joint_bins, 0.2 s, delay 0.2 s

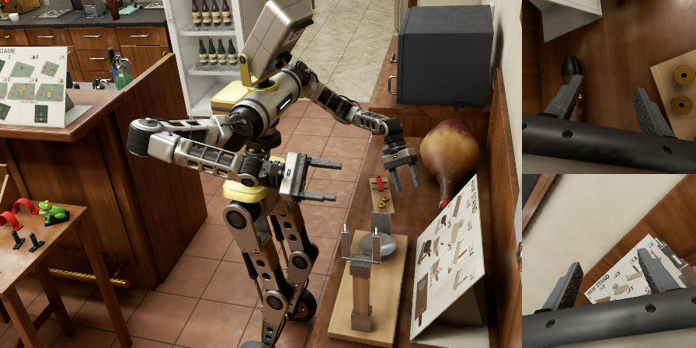R joints 48 122 -58 133 -57 -16 14, 427 -399 437, 99 16 -4, 11 -82 -56, 72. L joints 26 39 -37 107 51 -64 113, 484 131 100, 42 -45 -79, -83 16 -54, 66. Torso joints 472. Base. Camera 813 -1372 1122, -44 73 -53, 89 45 -11

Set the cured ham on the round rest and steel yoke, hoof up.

118 104 116 134 140 94 120 166 151 120 131 93 142 107 127 153 128 128 128 128
